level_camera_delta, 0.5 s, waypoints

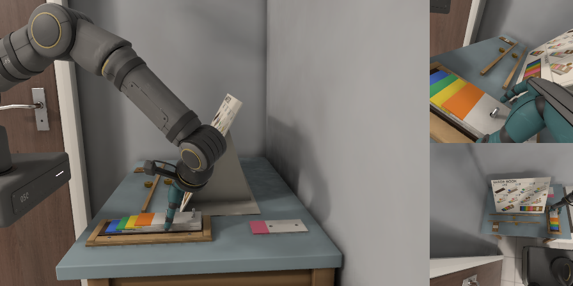R -103 286 633, -34 94 1, -4 -2 100, 44, tips 13 0 105, 12 77 106, 5 37 55. Base. Camera 1101, -1 20 98, 100 3 0

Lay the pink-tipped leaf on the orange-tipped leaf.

R505472498500500496499t499501500i500501500m500499505 B500500500
